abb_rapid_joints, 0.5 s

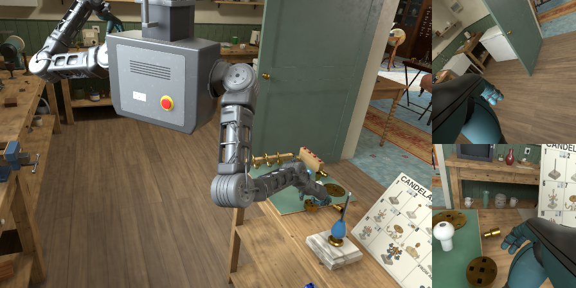R joints -43 12 26 118 -3 -47 80, 288 -516 76, 39 10 -92, 25 -97 0, 72, tips 15 4 124, 24 90 125, 6 90 125, -10 40 66. L joints -35 69 84 124 90 -102 13, 325 501 572, 0 0 -100, -100 0 0, 96, tips 15 12 123, 21 -106 124, 4 -106 125, -13 -107 122. Torso joints 563. Base. Camera -868 -588 861, 81 37 -46, 44 -90 6
T_ROB_R: MoveAbsJ [-42.6,11.7,25.9,118.1,-3.2,-47.0,80.2], vmax, fine, tool0;
T_ROB_R: g_MoveTo 71.8;
T_ROB_R: Set_thumb [14.9,3.5,124.2];
T_ROB_R: Set_index [23.6,90.3,125.5];
T_ROB_R: Set_middle [6.1,90.4,124.9];
T_ROB_R: Set_ring [-9.9,40.0,65.8];
T_ROB_L: MoveAbsJ [-35.3,68.9,83.8,123.5,90.4,-102.1,12.7], vmax, fine, tool0;
T_ROB_L: g_MoveTo 96.0;
T_ROB_L: Set_thumb [15.0,12.0,123.1];
T_ROB_L: Set_index [21.1,-105.7,124.2];
T_ROB_L: Set_middle [4.0,-106.2,125.3];
T_ROB_L: Set_ring [-12.6,-106.9,121.5];
Set_torso [562.5];
Set_base [0.0,0.0,0.0];

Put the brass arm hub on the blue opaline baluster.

T_ROB_R: MoveAbsJ [-43.2,11.5,25.5,117.7,-4.3,-45.4,83.7], vmax, fine, tool0;
T_ROB_R: Set_thumb [15.0,3.2,124.2];
T_ROB_R: Set_index [23.6,90.4,125.5];
T_ROB_R: Set_middle [6.1,90.6,124.9];
T_ROB_R: Set_ring [-9.8,40.0,65.9];
Set_base [0.1,0.1,0.0];
